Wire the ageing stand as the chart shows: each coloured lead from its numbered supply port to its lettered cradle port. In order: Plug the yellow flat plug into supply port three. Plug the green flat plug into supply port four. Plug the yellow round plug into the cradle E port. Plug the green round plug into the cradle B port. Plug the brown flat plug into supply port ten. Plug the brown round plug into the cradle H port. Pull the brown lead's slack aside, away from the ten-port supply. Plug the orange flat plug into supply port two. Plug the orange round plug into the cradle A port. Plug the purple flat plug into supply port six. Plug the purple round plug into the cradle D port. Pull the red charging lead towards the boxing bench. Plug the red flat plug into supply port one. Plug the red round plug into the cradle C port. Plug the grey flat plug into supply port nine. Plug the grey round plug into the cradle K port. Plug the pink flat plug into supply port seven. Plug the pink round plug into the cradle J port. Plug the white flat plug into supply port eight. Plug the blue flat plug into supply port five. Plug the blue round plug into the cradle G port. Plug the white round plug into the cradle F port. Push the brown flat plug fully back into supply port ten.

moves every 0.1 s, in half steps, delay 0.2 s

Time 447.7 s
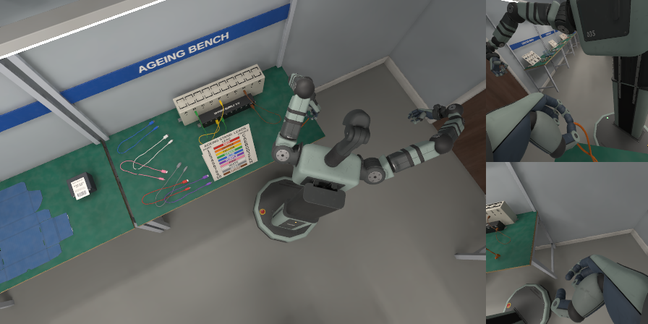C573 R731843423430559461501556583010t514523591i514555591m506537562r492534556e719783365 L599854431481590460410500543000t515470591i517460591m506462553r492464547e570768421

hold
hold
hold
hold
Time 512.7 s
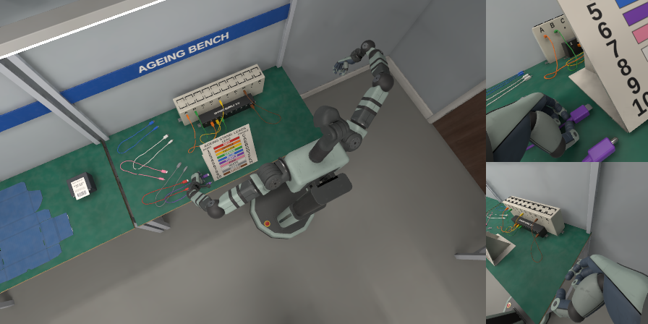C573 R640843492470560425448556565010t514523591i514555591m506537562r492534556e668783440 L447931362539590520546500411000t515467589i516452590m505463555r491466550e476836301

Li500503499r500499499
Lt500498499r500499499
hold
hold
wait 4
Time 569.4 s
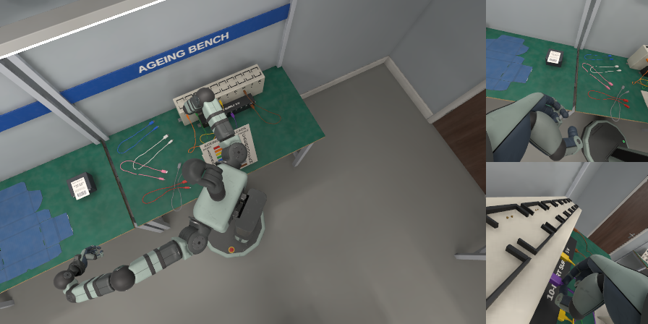C573 R464898465497598521596497529000t514531591i516543592m506537553r492536547e462795426 L346843255573560533568444452010t514477590i515444591m505463562r491466555e395788230

Rt501492501i499512501r500499505
Rt500496500i499505500m499500505
hold
Rm500500501
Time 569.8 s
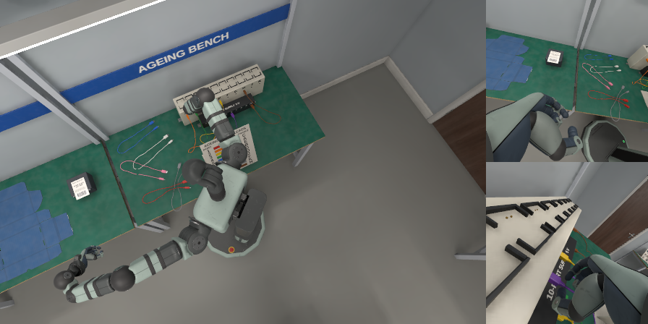C573 R464898465497598521596497529010t515524591i515555592m506537561r492534554e462795426 L346843255573560533568444452010t514477590i515444591m505463562r491466555e395788230

R505486491501494502500
R509462476501482506500
R504442470503468512500
R492436473505454515500
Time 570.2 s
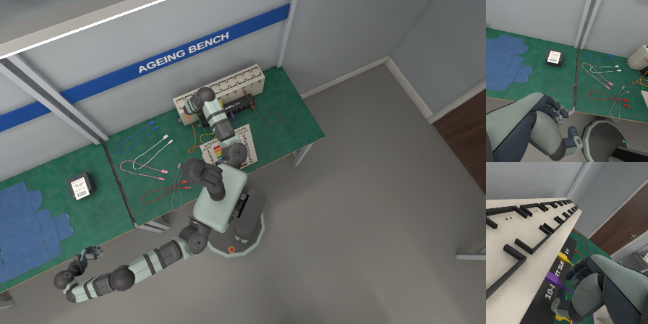C573 R465895463494598521594499535010t514523590i514556591m505537562r492534555e466790426 L346843255573560533567444452010t514477590i515444591m505463562r491466555e395788230

R484438479502444519500
R480444485500442520500
R478450490498440521500
R477454493496440521500
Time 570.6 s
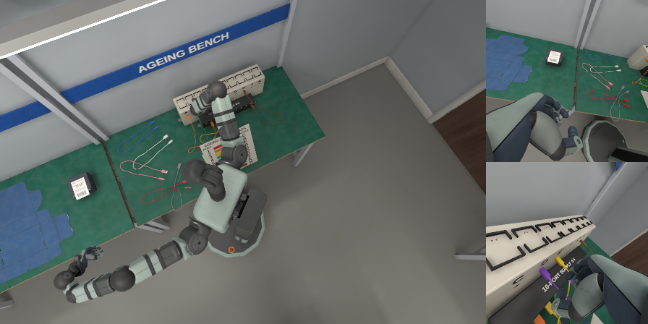C573 R462882458475596517576508565010t514523590i514556591m505537562r492534555e477778424 L346843255573560533567444452010t514477590i515444591m505463562r491466555e395788230

R475456493494440520500e599464476
R475458493490438517500e561456460
R475458493488438516500e522450455
R473458494488440516500e497458462
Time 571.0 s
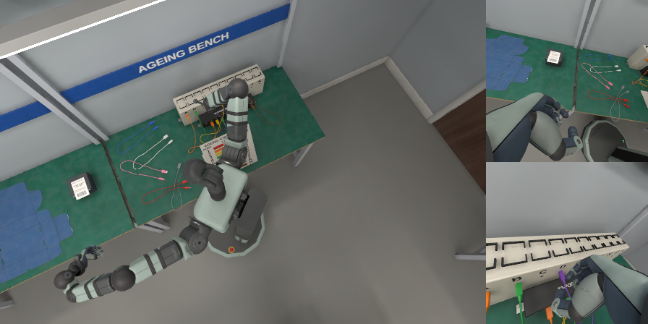C573 R456873456458591497538521590010t514523590i514556591m505537562r492534555e500768421 L347843255573560533568444452010t514477590i515444591m505463562r491466555e395789230

R472456497487440515500e490476476
R472458497484438514500e483490490
R473460499483438512500e468500501
R473462499482438508500e455510513
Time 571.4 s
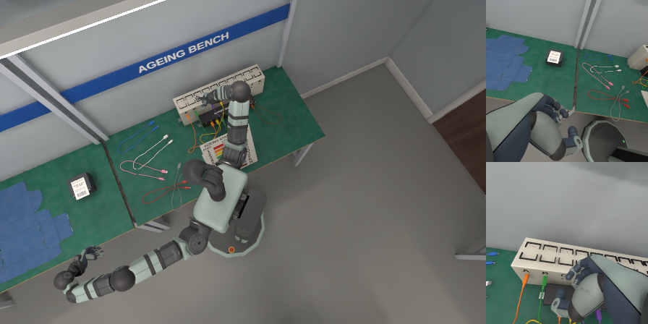C573 R448862453457583463485533593010t514523591i514556591m505537562r492534555e501759413 L346843255573560533567444452010t514477590i515444591m505463562r491466555e395789230

R472464497481438506500e451522522
R470464496480440504500e456532530
R470462496479440503500e475544537
R470462496480440500500
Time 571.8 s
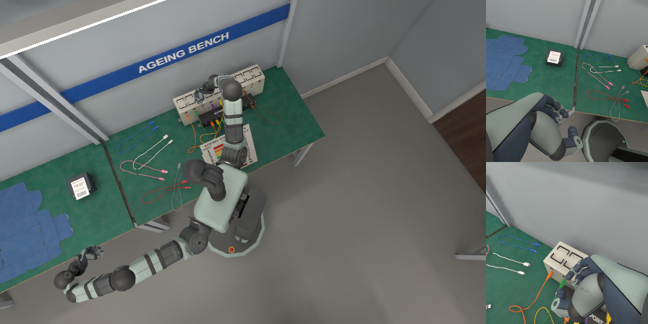C573 R443854452475575439448543574010t514523591i514556591m505537562r492534555e494761415 L346843255573560533568444452010t514477590i515444591m505463562r491466555e395789230

R472462495481442497500
R472462497483446496500
R477468497488456497500
R483474496492468497500
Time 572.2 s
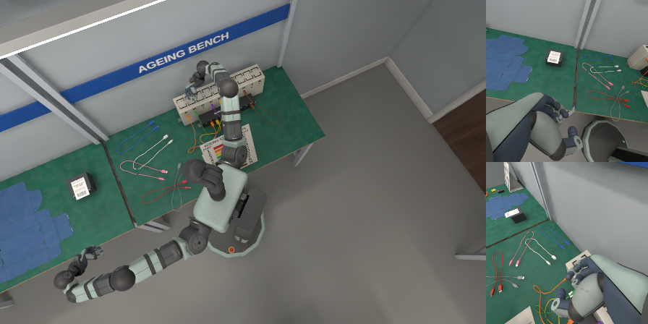C573 R436845451512564424422553532010t514523591i514556591m505537562r492534555e489776426 L346843255573560533568444452010t514477590i515444591m505463562r491466555e395789230

R492484497495482498500
R498492496
hold
hold
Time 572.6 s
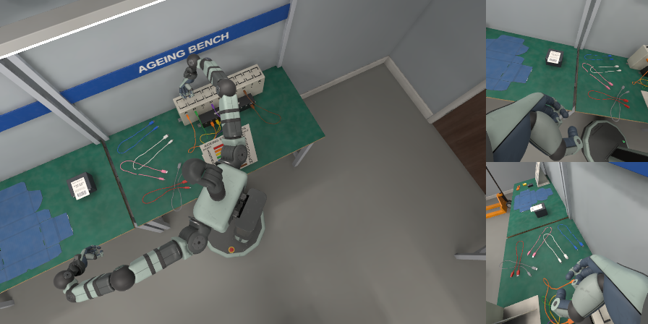C573 R433841451525560424419555517010t514523591i514556591m505537562r492534555e487782429 L346843255573560533567444452010t514477590i515444591m505463562r491466555e395789230

hold
R502500499500498500500
B500501498
B499506488
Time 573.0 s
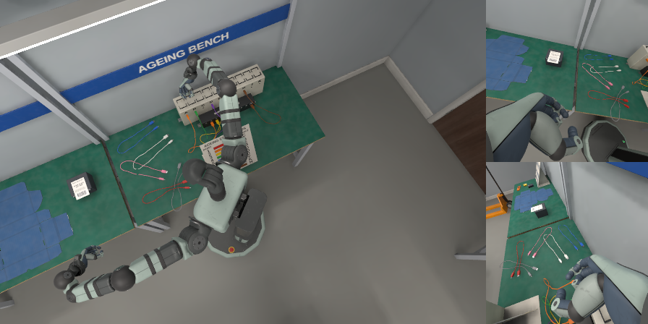C573 R433841450525560424419555517010t514523591i514556591m505537562r492534555e487782429 L346843255573560533568444452010t514477590i515444591m505463562r491466555e395789230

B497515471
B495524455
B494530445
B494532443
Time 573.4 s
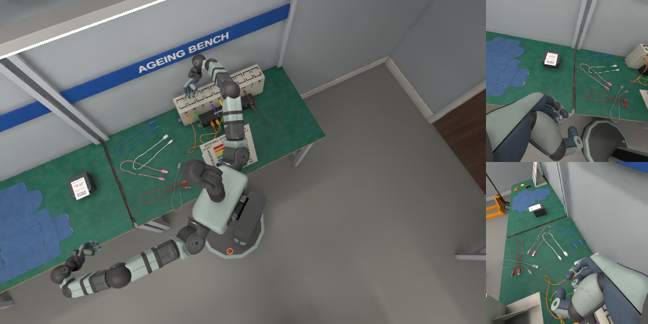C573 R441842450521560422420556521010t514523591i514556591m505537562r492534555e492782426 L342843261575560528564444448010t514477590i515444591m505463562r491466555e391789231

B495528448
B496521460
B498512477
hold
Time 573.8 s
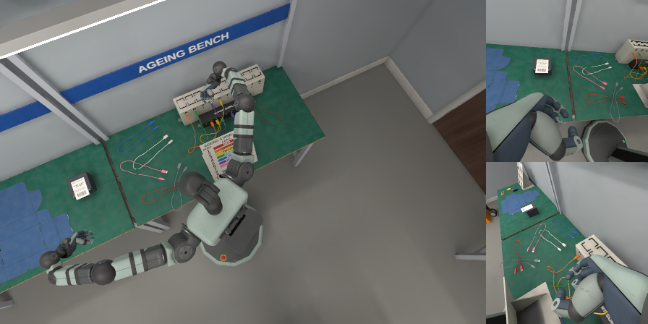C573 R463841441507560420425555536010t514523591i514556591m505537562r492534555e510783409 L332843272579560515554444437010t514477590i515444591m505463562r491466555e374789237

hold
hold
hold
hold
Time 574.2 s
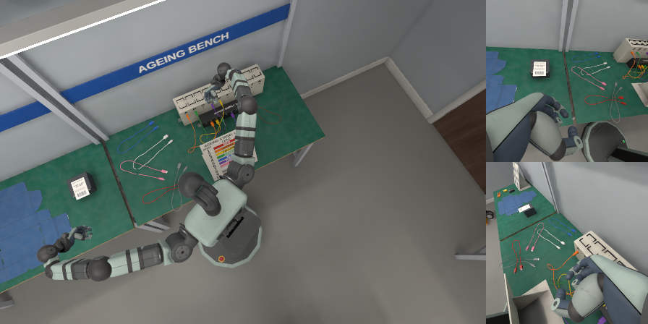C573 R465842443505560420425556536010t514523591i514556591m505537562r492534555e512783408 L332843275579560514553444436010t514477590i515444591m505463562r491466555e372789238

hold
hold
hold
hold
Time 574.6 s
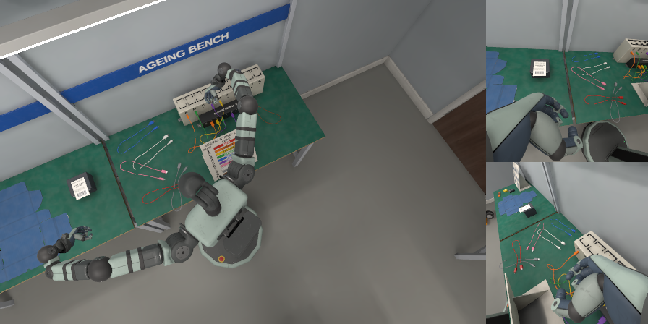C573 R465841442506560420425555536010t514523591i514556591m505537562r492534555e512782408 L332843274579560514553444436010t514477590i515444591m505463562r491466555e373789238

hold
L514516515502504506500
L527536535505508509500
L539550553505510513500e503458582
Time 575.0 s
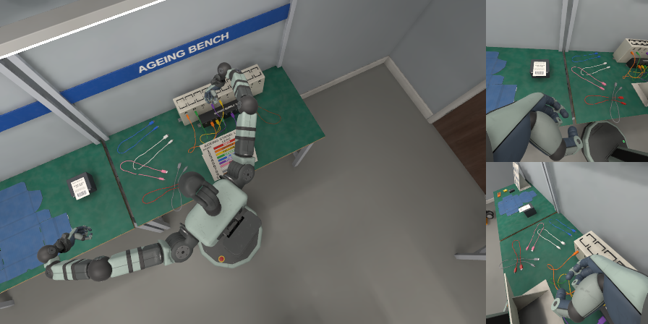C573 R465841442506560420425555536010t514523591i514556591m505537562r492534555e512782408 L332844275579560514554445436010t514477590i515444591m505463562r491466555e373789238

L545560564506510518500e509454599
L547566567508512519500e510474604
L550570567509514521500
L549572566512514521500
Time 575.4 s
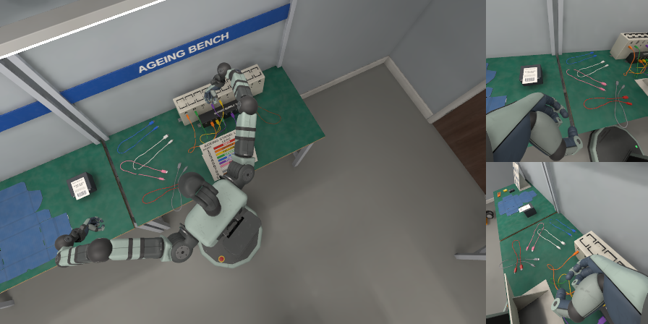C573 R465842442506560420425555536010t514523591i514556591m505537562r492534555e512782408 L341858289571570510553455428010t514477590i515444591m505463562r491466555e374779260

L547574567513514520500
L547574567512514519500
L547574567512514519500
L547574567514516517500
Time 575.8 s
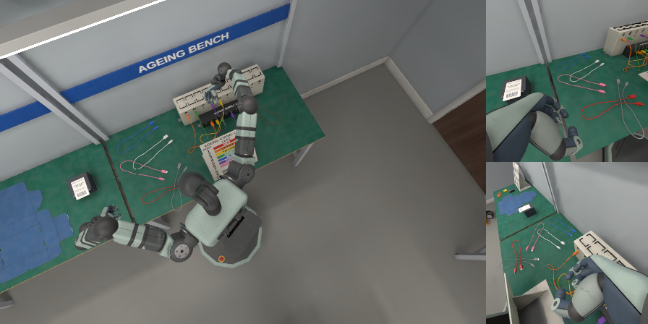C573 R465841442506560420425555536010t514523591i514556591m505537562r492534555e512782408 L350873303562578509551468420010t514477590i515444591m505463562r491466555e375781274

L547574567512516516500
L546574565512514516500
L548576564514514515500
L547578563514514515500
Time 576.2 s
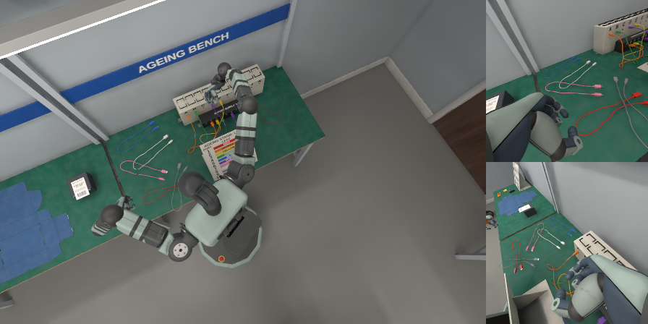C573 R465842442506560420425555536010t514523591i514556591m505537562r492534555e512782408 L360890318552585509544482412010t514477590i515444591m505463562r491466555e376789287

L542578561513514513500
L538574554513510510500
L533568545509508508500
L523556530507506505500
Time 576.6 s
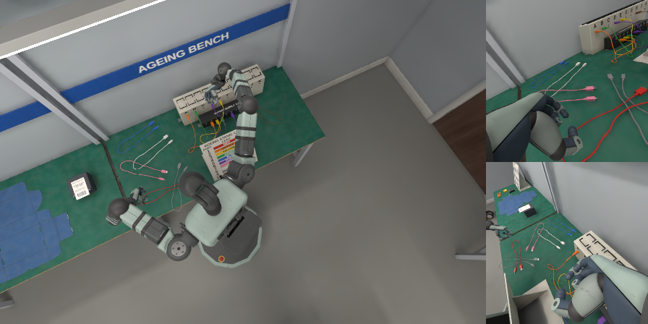C573 R465842442505560420425555536010t514523591i514556591m505537562r492534555e512782408 L370910334544589513535496406010t514477590i515444591m505463562r491466555e377807297

L515542516505504503500
L507522505
hold
hold
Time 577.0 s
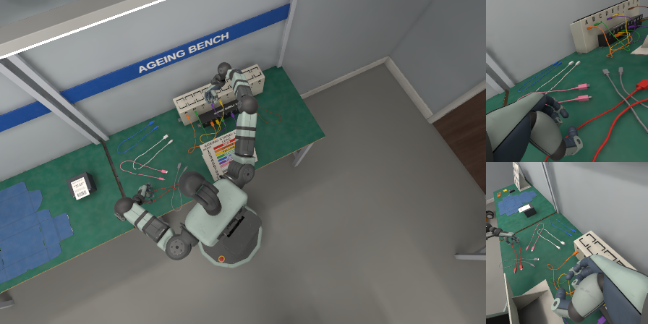C573 R465842442505560420425555536010t514523591i514556591m505537562r492534555e512782408 L373919339542590514531500405010t514477590i515444591m505463562r491466555e378816299

hold
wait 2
L498496497
hold
hold
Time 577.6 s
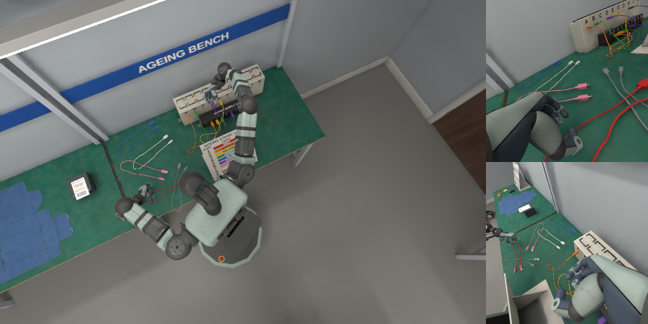C573 R465842442506560420425555536010t514523590i514556591m505537562r492534555e512782408 L373919339542590514531500405010t514477590i515444591m505463562r491466555e378816299

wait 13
L504512505500498500500
L504528512
L507538515500498500500
L507540512
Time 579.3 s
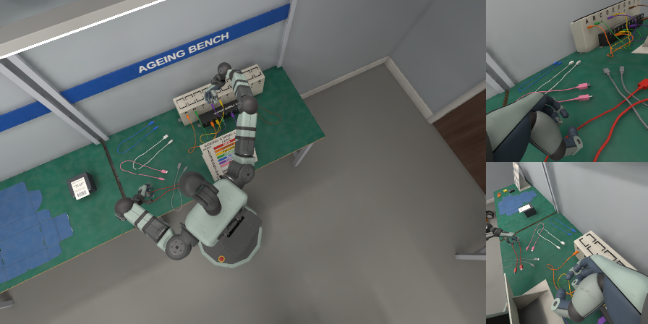C573 R465841442505560420425555536010t514523591i514556591m505537562r492534555e512782408 L373921341542590514532500405010t514477590i515444591m505463562r491466555e378819300

L505536506500498500500
L502526503
L502514499
hold
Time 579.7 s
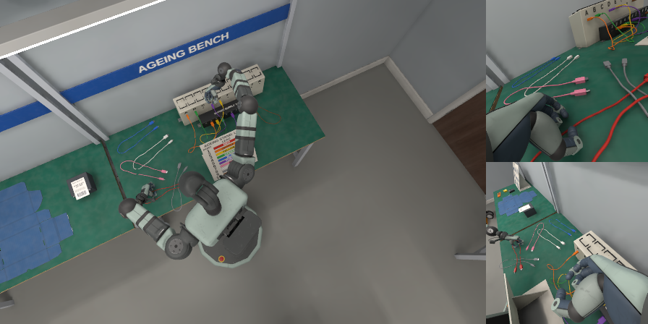C573 R465842442505560420425555536010t514523591i514556591m505537562r492534555e512782408 L374929343542590514533500406010t514477590i515444591m505463562r491466555e379825300

Lt500497501i500503501
Lt500496501i500504501
hold
Li500505500
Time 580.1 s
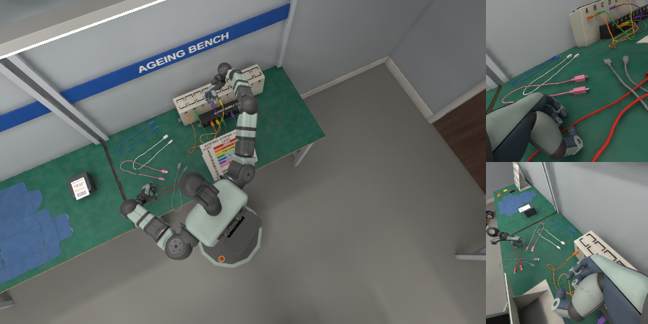C573 R465841442506560420425555536010t514523591i514556591m505537562r492534555e512782408 L374930344541590515533500406009t515476590i515445591m505463562r491466555e379827299

Lt499497500
Li500505500
Li500505500
Lt499497500
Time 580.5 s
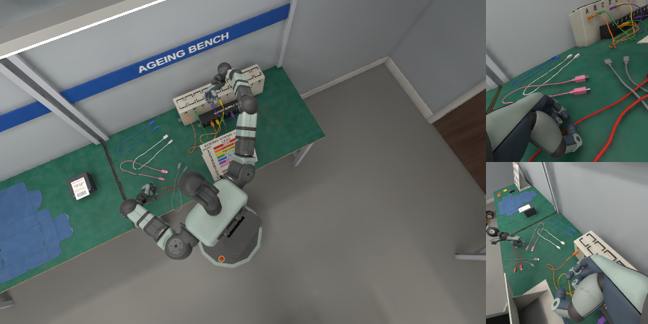C573 R465842442505560420425555536010t514523591i514556591m505537562r492534555e512782408 L374930344541590515533500406004t515473591i515449591m506463562r491466555e379827300

Lt499497500i500505500
Lt499496500i500505500
hold
Lt499496500i501505499
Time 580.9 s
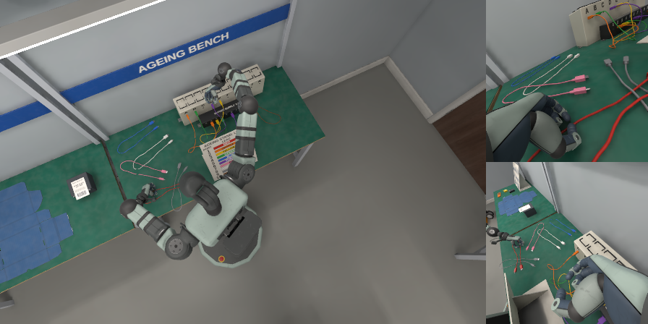C573 R465841442506560420425555536010t514523591i514556591m505537562r492534555e512782408 L374930344541590515533500406001t515472591i515453592m506463562r491466555e379827300

Lt499496500
Li501504499
Lt499496500i500504499
hold
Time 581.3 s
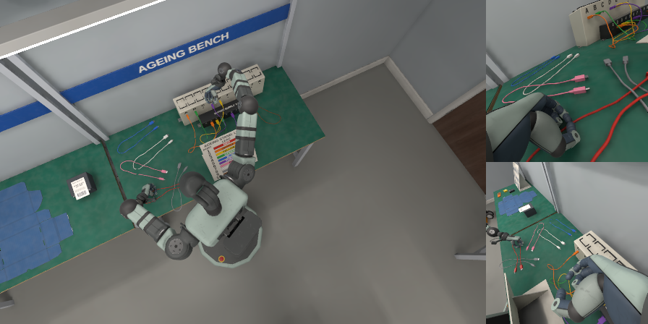C573 R465841442506560420425555536010t514523591i514556591m505537562r492534555e512782408 L374930343542590515533500406000t516469590i516458591m506463562r491466555e379827299

Lt499498499i500502499
Lt500494497i502506496m500500498r500500498
Lt500490495i502509494m500500497
Lt500489495i502509494r500500497
Lm500500497
Lr500500498
Lm500500497r500500498
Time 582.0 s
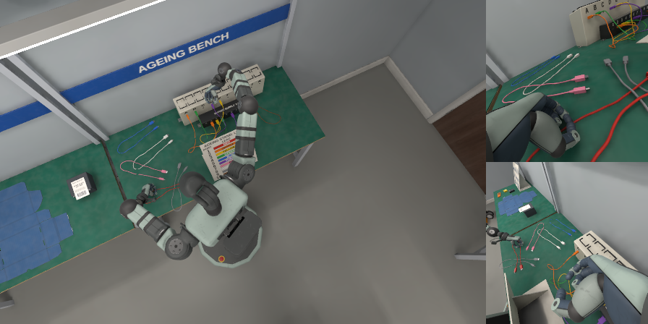C573 R465841442505560420425555536010t514523591i514556591m505537562r492534555e512782408 L374930343542590515533500406000t516469590i516459591m506463559r491466553e379827299

Lr500500498
Lm500500497r500500498
Lr500499498
Lm500500498r500499498
L496500495m500500498r500499498
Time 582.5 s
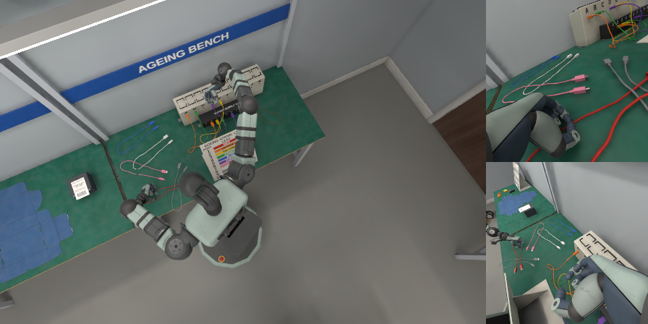C573 R465841442505560420425555536010t514523590i514556591m505537562r492534555e512782408 L374930343542590515533500406000t516469590i516459591m506463555r491466549e379827300

L484490490r500499498
L468484485m500499498
L460484481t500491495r500499499
L456486479t500494497i501506496
L454490477t500495497i501505496
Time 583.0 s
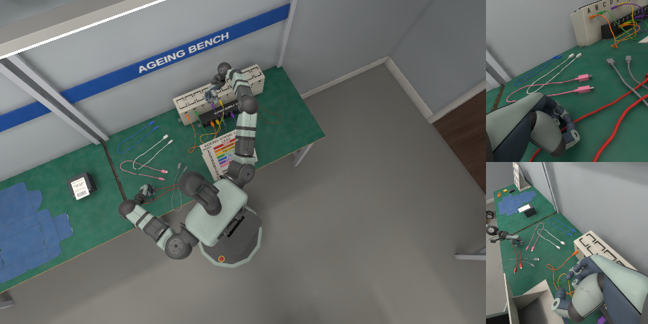C573 R465842442505560420425556536010t514523591i514556591m505537562r492534555e512782408 L370928342542590514533500406000t515469591i516458592m506463553r491464547e378826298

L453496479m500500501
L451498480
L451498480
L453500479
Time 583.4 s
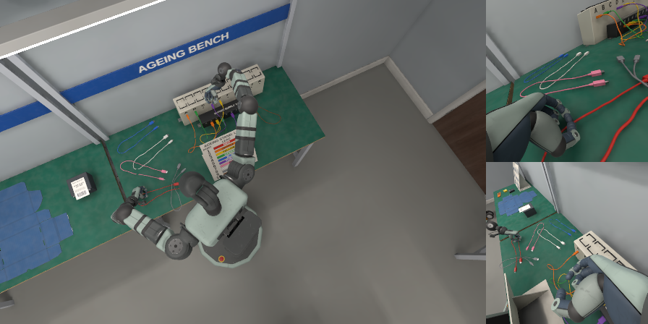C573 R465841442505560420425555536010t514523591i514556591m505537562r492534555e512782408 L360927338542590514533500406000t516469591i517458592m506462552r491464547e374827292

L457502478r500500501
L461502480
L472502484
L488500491
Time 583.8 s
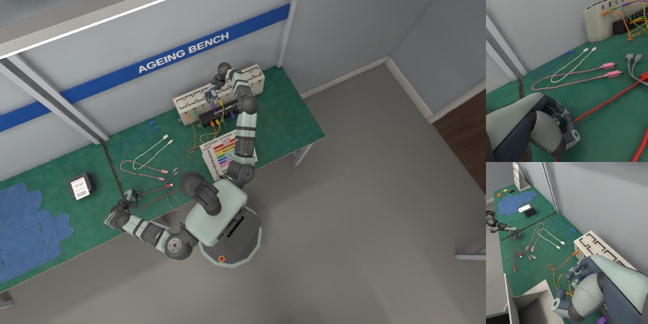C573 R465841442506560420425555536010t514523591i514556591m505537562r492534555e512782408 L350927333542590514533499406000t516469591i517458592m506462553r491464547e372834285

hold
hold
hold
hold
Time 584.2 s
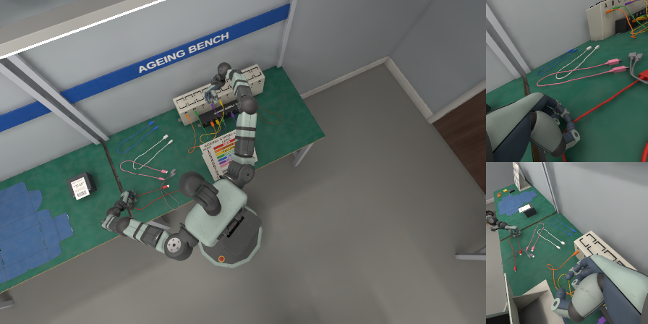C573 R465841442506560420425555536010t514523591i514556591m505537562r492534555e512782408 L346927332542590514533499406000t516469591i517458592m506462553r491464548e372838281

hold
L503498498
hold
L503498498
hold
